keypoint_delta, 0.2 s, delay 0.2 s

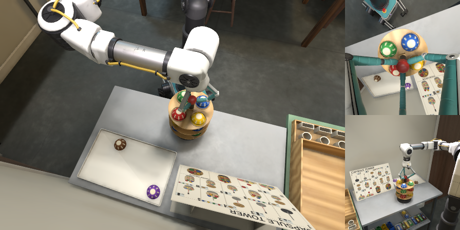R 64 650 343, 0 100 1, 43 1 -90, 27, tips 0 -19 167, 18 10 168, -17 11 167. Base. Camera 879, -1 91 41, 100 1 0

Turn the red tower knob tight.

R500500501537500482464499514t500509495i488494494m509493494 B500500500
